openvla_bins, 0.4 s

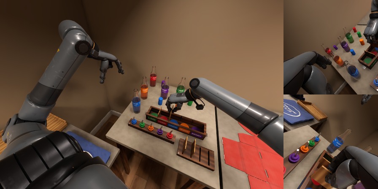R 176 93 643, -6 74 67, -91 -32 27, 0, tips 17 39 123, 24 53 124, 6 54 124, -14 43 56. L -145 -92 537, 0 77 64, -61 51 -60, 96, tips 17 13 122, 29 -106 123, 6 -107 125, -13 -40 67. Base. Head 38 40. Camera 602, 0 -77 -64

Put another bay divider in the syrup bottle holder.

128 132 131 128 128 128 0 128 128 128 128 128 128 128 128 128 128 128 128 128 128 128 128 128 128 255 128 128 128 128 128 128 128 128 128 128 128 128 128 128 128 128 128
